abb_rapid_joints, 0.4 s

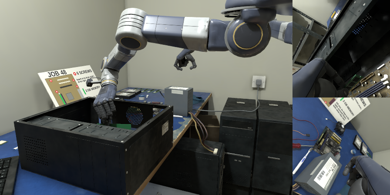R joints 26 99 -92 71 75 -69 19, 633 -135 253, -1 -31 -95, 90 41 -14, 26, tips 16 18 107, 17 75 107, 6 44 74, -10 40 66, -22 39 60. L joints 37 93 -124 51 95 -106 128, 469 427 123, -29 -11 -95, 56 -82 -7, 0, tips 16 -38 124, 17 -51 125, 6 -45 63, -10 -43 56, -22 -42 51. Torso joints 661. Base. Camera -265 775 411, 79 -56 -24, -58 -81 -2
T_ROB_R: MoveAbsJ [26.2,99.1,-91.8,71.5,75.2,-68.8,18.6], vmax, fine, tool0;
T_ROB_R: g_MoveTo 26.1;
T_ROB_R: Set_thumb [16.1,18.1,106.5];
T_ROB_R: Set_index [16.6,74.9,107.5];
T_ROB_R: Set_middle [6.1,43.5,74.2];
T_ROB_R: Set_ring [-9.6,40.3,65.9];
T_ROB_R: Set_little [-21.7,39.3,59.5];
T_ROB_L: MoveAbsJ [36.8,92.5,-123.6,50.7,94.9,-106.2,128.2], vmax, fine, tool0;
T_ROB_L: g_MoveTo 0.0;
T_ROB_L: Set_thumb [16.1,-37.7,123.9];
T_ROB_L: Set_index [16.6,-51.2,125.2];
T_ROB_L: Set_middle [6.3,-44.7,63.0];
T_ROB_L: Set_ring [-10.0,-43.2,55.8];
T_ROB_L: Set_little [-21.9,-42.0,50.6];
Set_torso [660.8];
Set_base [0.0,0.0,0.0];

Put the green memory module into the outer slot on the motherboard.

T_ROB_R: MoveAbsJ [26.3,99.3,-91.6,71.5,75.3,-69.0,18.5], vmax, fine, tool0;
T_ROB_R: g_MoveTo 26.4;
T_ROB_R: Set_thumb [16.2,17.6,106.9];
T_ROB_R: Set_index [16.7,75.0,107.4];
T_ROB_R: Set_middle [6.1,43.6,73.7];
T_ROB_R: Set_ring [-9.6,40.4,65.4];
T_ROB_R: Set_little [-21.6,39.4,59.5];
T_ROB_L: MoveAbsJ [35.8,86.2,-123.9,46.7,91.4,-102.7,128.2], vmax, fine, tool0;
T_ROB_L: Set_thumb [18.1,-49.7,119.9];
T_ROB_L: Set_index [18.6,-38.2,120.2];
T_ROB_L: Set_middle [6.3,-44.8,63.0];
T_ROB_L: Set_ring [-10.1,-43.4,55.7];
T_ROB_L: Set_little [-21.2,-41.2,51.2];
Set_torso [658.8];
